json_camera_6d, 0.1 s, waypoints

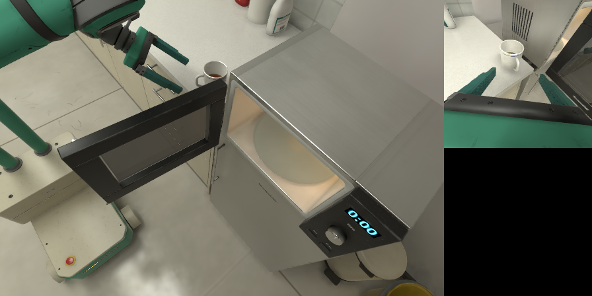R -131 -236 780, 78 38 50, -8 85 -52, 122. Camera 1556, 9 -50 -86
{"arm": {"position": [-0.131, -0.236, 0.780], "rotation": [0.621, -0.363, -0.695, -0.079, 0.852, -0.517], "gripper": 0.122}}

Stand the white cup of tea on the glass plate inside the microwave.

{"arm": {"position": [-0.116, -0.257, 0.781], "rotation": [0.576, -0.419, -0.702, 0.017, 0.865, -0.502], "gripper": 0.122}}
